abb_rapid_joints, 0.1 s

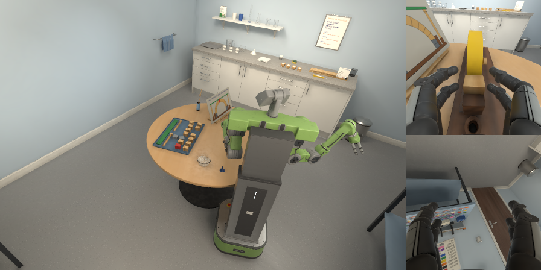R joints 70 9 63 81 128 138 67, 268 -712 342, 24 -66 -71, 94 -3 34, 126, tips 18 -74 147, 18 74 147, -18 74 147, -18 -74 147. L joints 11 -23 84 29 63 -42 43, 700 200 116, 88 -30 -36, -32 -95 1, 56, tips 18 36 147, 18 -36 147, -18 -36 147, -18 36 146. Torso joints 616. Base. Camera -1183 252 1332, 79 11 -61, 18 -98 6
T_ROB_R: MoveAbsJ [70.3,8.6,63.1,80.8,128.1,137.5,67.1], vmax, fine, tool0;
T_ROB_R: g_MoveTo 126.1;
T_ROB_R: Set_thumb [18.4,-73.9,146.7];
T_ROB_R: Set_index [18.4,73.7,146.7];
T_ROB_R: Set_middle [-18.4,73.7,146.7];
T_ROB_R: Set_ring [-18.4,-73.7,146.7];
T_ROB_L: MoveAbsJ [11.1,-22.8,83.6,28.8,63.1,-41.6,43.4], vmax, fine, tool0;
T_ROB_L: g_MoveTo 55.7;
T_ROB_L: Set_thumb [18.3,36.1,146.8];
T_ROB_L: Set_index [18.4,-35.7,146.6];
T_ROB_L: Set_middle [-18.4,-36.0,146.6];
T_ROB_L: Set_ring [-18.4,36.0,146.4];
Set_torso [616.4];
Set_base [0.0,0.0,0.0];

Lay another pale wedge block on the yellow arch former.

T_ROB_R: MoveAbsJ [70.2,8.9,63.5,80.4,127.7,138.0,66.8], vmax, fine, tool0;
T_ROB_R: Set_thumb [18.4,-73.8,146.7];
T_ROB_R: Set_index [18.4,73.6,146.7];
T_ROB_R: Set_middle [-18.4,73.6,146.7];
T_ROB_R: Set_ring [-18.4,-73.6,146.7];
T_ROB_L: MoveAbsJ [14.6,-27.2,87.2,33.3,62.0,-47.9,48.3], vmax, fine, tool0;
T_ROB_L: g_MoveTo 56.6;
T_ROB_L: Set_thumb [18.3,36.4,146.8];
T_ROB_L: Set_index [18.4,-36.2,146.6];
T_ROB_L: Set_middle [-18.4,-36.6,146.6];
T_ROB_L: Set_ring [-18.4,36.4,146.4];
Set_torso [613.8];
Set_base [-0.1,0.1,0.0];
